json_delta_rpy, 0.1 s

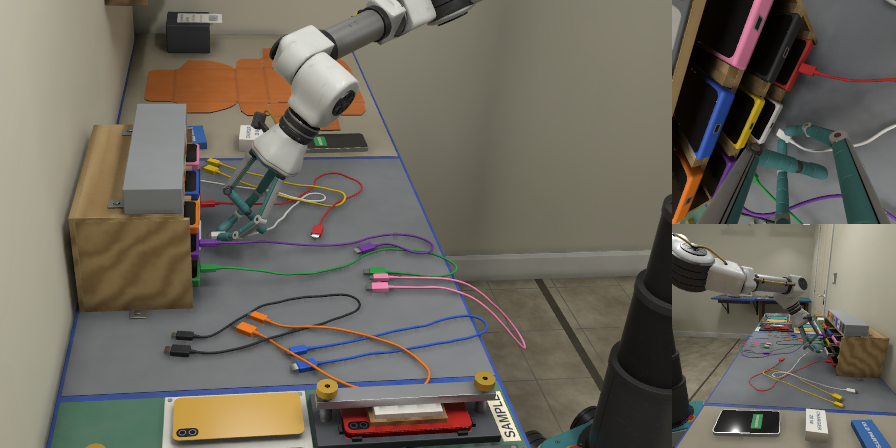R 698 -353 888, 52 -18 -83, -76 35 -55, 37, tips 0 53 155, 10 1 198, -10 3 199. Base. Camera 1139 751 1596, -44 -74 -50, -87 48 5

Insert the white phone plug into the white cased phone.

{"arm": {"position": {"x": 0.9, "y": 0.1, "z": -0.4}, "grip": 0.12}}
